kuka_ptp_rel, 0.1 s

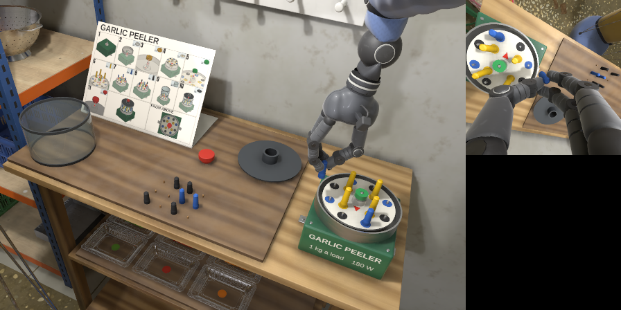R joints 96 48 -117 91 -72 13 -2, 747 -398 220, -18 7 -98, -68 72 17, 0, tips 0 -10 174, 15 15 178, -15 -2 172. Torso joints 913. Camera 114 -702 752, 57 53 -63, 72 -69 7

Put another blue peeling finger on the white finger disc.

PTP_REL {A1 -0.26, A2 0.00, A3 -0.14, A4 -1.03, A5 0.27, A6 0.31, A7 -1.79}
